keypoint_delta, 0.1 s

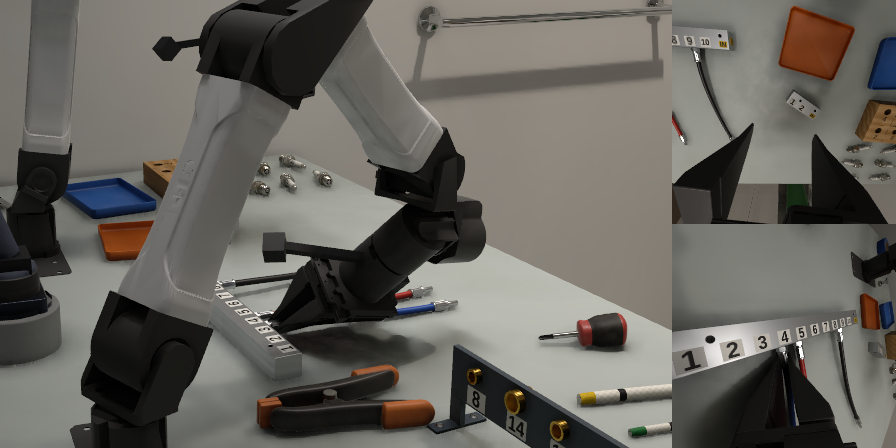R -51 459 1110, -59 71 39, -35 -66 66, 10. L -130 323 1419, -1 100 1, -34 -2 94, 75. Camera 1278, 1 30 95, 100 -2 0

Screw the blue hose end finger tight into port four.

R496493509505506488511522477 L500500500500500500500500500
